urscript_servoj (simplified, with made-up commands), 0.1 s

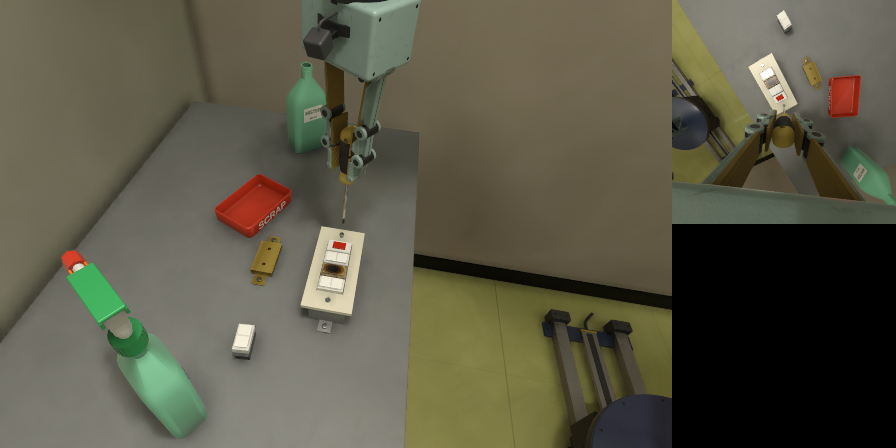R joints 11 53 76 0 51 115, 950 -181 244, -1 0 -100, 81 -59 -1, 31. Torso joints 205. Base. Camera 903 312 631, 8 -67 -74, -98 -17 5
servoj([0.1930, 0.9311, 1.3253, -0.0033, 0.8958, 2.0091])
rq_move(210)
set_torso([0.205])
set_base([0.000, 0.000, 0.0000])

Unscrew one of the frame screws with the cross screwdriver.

servoj([0.1961, 0.9276, 1.3334, 0.0043, 0.8830, 2.3501])
rq_move(255)
